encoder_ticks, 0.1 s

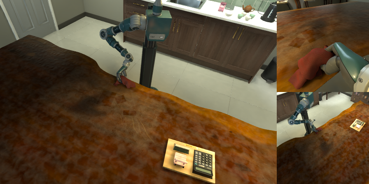R joints -40 52 -22 132 -34 -70 149, 308 -267 782, 59 22 -78, 34 -94 -1, 10, tips 8 34 122, 24 56 126, 10 62 126, -10 43 56, -22 42 51. Torso joints 713. Base. Camera 1473 -247 1840, -70 8 -71, 4 100 7
1597,2636,1799,3552,1658,1255,3739,10,8,34,122,24,56,126,10,62,126,-10,43,56,-22,42,51,713,0,0,2048

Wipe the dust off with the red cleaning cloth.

1541,2610,1858,3547,1659,1203,3800,0,21,75,100,18,31,114,4,37,113,-10,42,56,-21,41,51,713,0,0,2048
